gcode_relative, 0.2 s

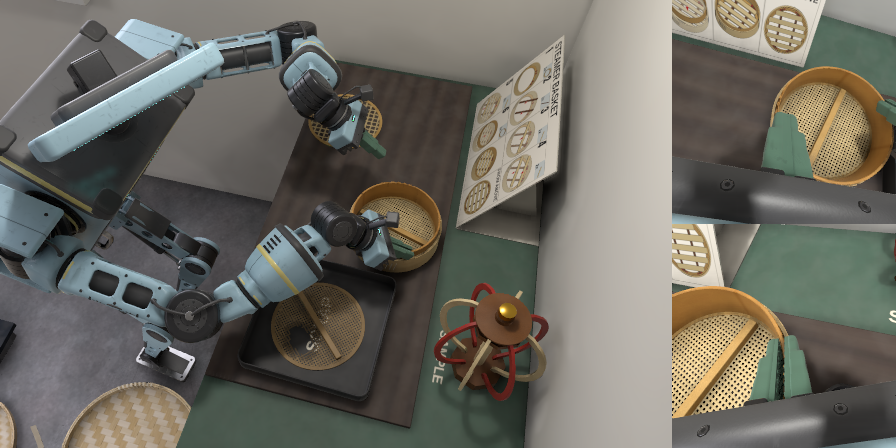R 737 47 87, 67 33 -66, 49 -87 6, 4. L 620 218 179, 71 8 -70, 11 -99 -1, 0. Base. Camera 795 -594 1139, -18 52 -83, 95 32 0

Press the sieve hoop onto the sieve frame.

T1 G91 G1 X0.0 Y0.0 Z0.0 A0.0 B0.0 C0.0 S0.4
T2 G91 G1 X-7.9 Y0.0 Z16.5
